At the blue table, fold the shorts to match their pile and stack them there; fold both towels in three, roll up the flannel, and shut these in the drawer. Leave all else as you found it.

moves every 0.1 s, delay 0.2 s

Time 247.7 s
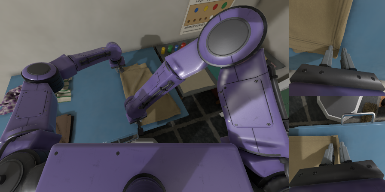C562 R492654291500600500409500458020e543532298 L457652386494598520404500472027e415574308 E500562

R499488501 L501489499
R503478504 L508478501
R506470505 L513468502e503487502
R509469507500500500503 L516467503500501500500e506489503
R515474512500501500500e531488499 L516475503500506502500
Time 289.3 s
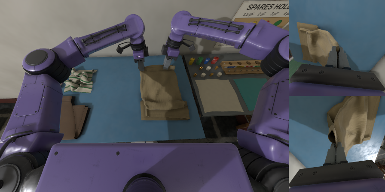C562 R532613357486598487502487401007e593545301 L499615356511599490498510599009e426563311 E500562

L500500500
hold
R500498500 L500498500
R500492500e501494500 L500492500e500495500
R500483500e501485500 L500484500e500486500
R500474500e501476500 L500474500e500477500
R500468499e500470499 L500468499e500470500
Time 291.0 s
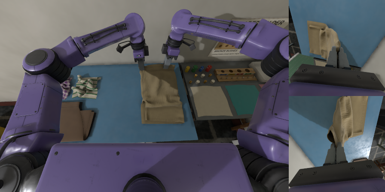C562 R532613357486598487502488401007e593546301 L499614356511599490498510599009e426564311 E500562

hold
hold
hold
hold
hold
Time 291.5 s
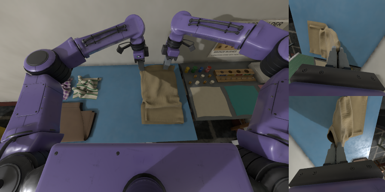C562 R532613357486598487502487401007e593545301 L499615356511599490498510599009e426564311 E500562

R500489495 L499489495
R500479490501500501500 L499479490501500501500
R500470486502500501500 L499470486502500502500
R500467484503500501500 L500469483
R501467484502500501500 L500469484501500502500e496483496
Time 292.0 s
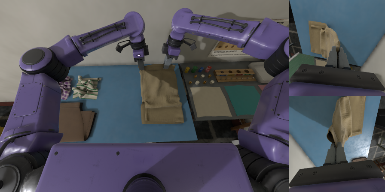C562 R532610355486598488502488401007e594543299 L499611354511599491498510600009e425562310 E500562

R501468485502500502500 L500469485501500502500
R501469487 L500469486501500502500
R500469487501500501500e509489487 L500469486502500502500
R500468486502500501500e508490488 L500469485502500502500
R500467485 L499469485502500502500
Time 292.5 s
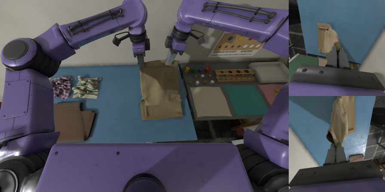C562 R532596349484598491503492400007e598537293 L499598348508599493497507600009e423554309 E500562

R500468485502500501500 L499469485501500502500
R500468485502500501500 L499469485501500502500e501480493
R500468485502500502500 L499469485501500503500e502481493
R500468486 L500469485
R501468485501500501500 L500469485502500502500
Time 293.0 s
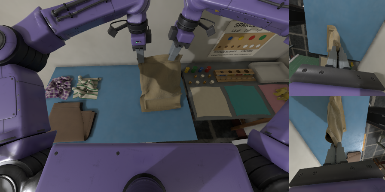C562 R532583343483598495503495400007e601532288 L499585342505600496497504600009e423544306 E500562

R501469485502500501500 L500469486502500502500
R501468485 L499469486502500502500
R500468486502501501500 L499469485501500502500
R500468486502501501500e503492488 L500469485501500502500e504481489
R500470487502500502500 L500471486501500502500e504483490
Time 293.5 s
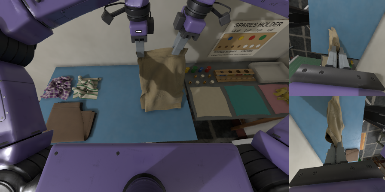C562 R532571337481598497503498400007e604527282 L499573337502600498497502600009e423536302 E500562

R501478490 L500479490
hold
hold
hold
hold
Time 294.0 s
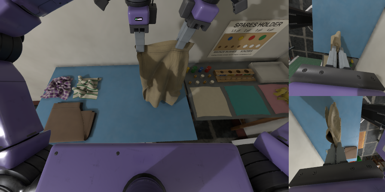C562 R532560333479598499503500400007e605524278 L499562332500600500497500600009e425529299 E500562

L499500500
R500499499 E500497
E500481
E500455
E500434
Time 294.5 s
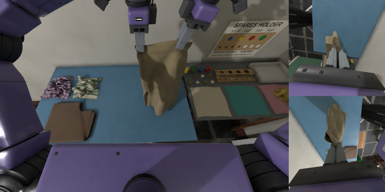C562 R532561333479598499503500400007e605524278 L499563332500600499497501600009e425529298 E500562

E500432
E500451
hold
hold
hold
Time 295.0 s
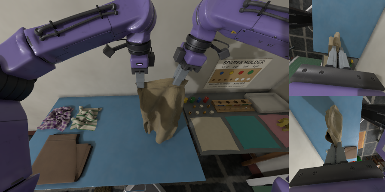C546 R532565329479598499503500400007e604529274 L499567328500600499497501600009e425534294 E500546

hold
hold
hold
hold
hold
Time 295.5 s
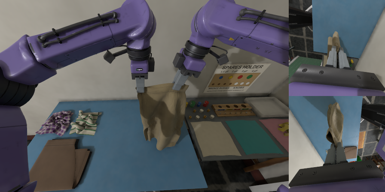C545 R532566328479598499503500400007e604529274 L499568327500600499496501600009e424534293 E500545

hold
hold
hold
hold
hold
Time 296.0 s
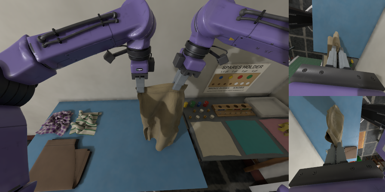C545 R532566328479598499503500400007e604529274 L499568327500600499496501600009e424534293 E500545

hold
hold
hold
hold
hold
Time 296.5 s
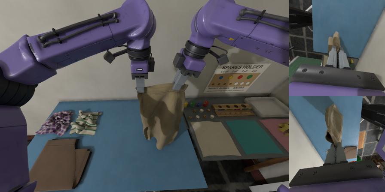C545 R532566328479598499503500400007e604529274 L499568327500600499496501600009e424534293 E500545

hold
hold
hold
hold
hold
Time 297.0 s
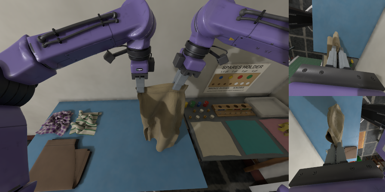C545 R532566328479598499503500400007e604529274 L499568327500600499496501600009e424534293 E500545

hold
hold
hold
hold
hold
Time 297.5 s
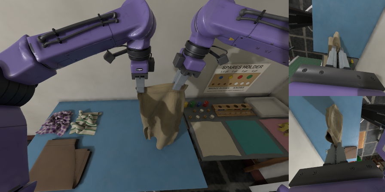C545 R532566328479598499503500400007e604529274 L499568327500600499496501600009e424534293 E500545

hold
hold
hold
hold
hold
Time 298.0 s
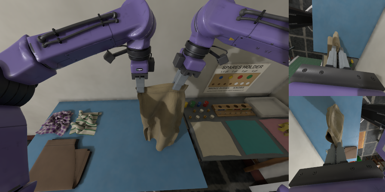C545 R532566328479598499503500400007e604529274 L499568327500600499496501600009e424534293 E500545

hold
hold
hold
hold
hold
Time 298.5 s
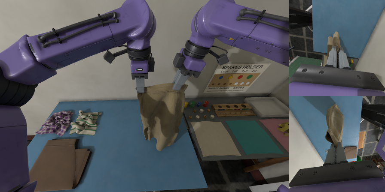C545 R532566328479598499503500400007e604529274 L499568327500600499496501600009e424534293 E500545

hold
hold
hold
hold
hold
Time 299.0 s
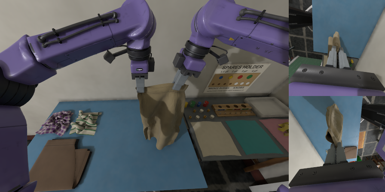C545 R532566328479598499503500400007e604529274 L499568327500600499496501600009e424534293 E500545

hold
hold
hold
R499491495501505502500 L499494500501505503500
R497484490501510505500 L498489500501510506500
